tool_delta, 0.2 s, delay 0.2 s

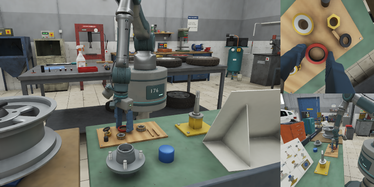R -100 392 831, -7 100 6, -77 -10 64, 55. Base. Camera 418, 0 27 96, 100 0 0

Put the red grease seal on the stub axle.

R483488423500501493490
